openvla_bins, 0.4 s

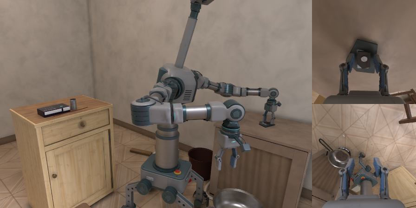R 266 232 811, -2 96 29, -96 6 -27, 53. L 846 128 1599, -1 96 29, 41 27 -87, 53. Base. Camera 1234, 1 -96 -28

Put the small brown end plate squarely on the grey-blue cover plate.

128 128 128 128 128 128 141 128 119 126 128 128 128 147 128 128 128
